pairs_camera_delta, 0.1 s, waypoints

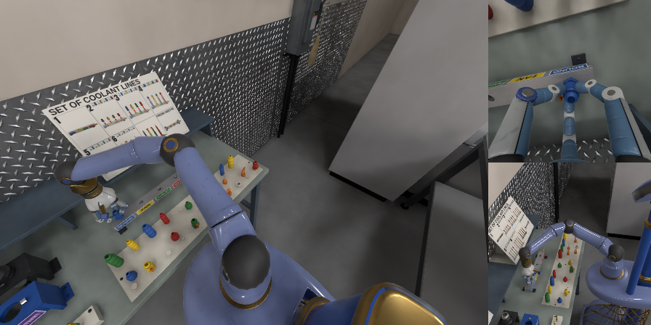R -506 200 712, 0 68 74, -99 11 -10, 19, tips 0 -15 144, 17 9 145, -16 8 145. Base. Camera 729, 0 -67 -74

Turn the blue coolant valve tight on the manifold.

position x=+0 y=+0 z=-1 rotation rx=+0.0 ry=+19.6 rz=+21.5 grip=-14 thumb thumb_x=+0 thumb_y=+15 thumb_z=-8 index index_x=-22 index_y=-11 index_z=-13 middle middle_x=+22 middle_y=-12 middle_z=-14 | base forward=+0 left=+1 turn_left=+0.0
